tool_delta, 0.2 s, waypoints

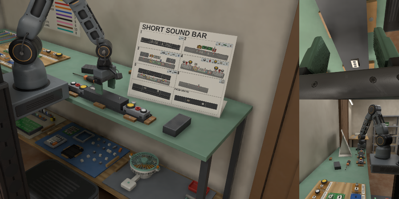R -181 615 1274, 0 100 0, -58 0 -81, 70. Base. Camera 695, 2 46 89, 100 -4 0

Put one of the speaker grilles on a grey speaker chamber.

R509500498500499505500 B500500500
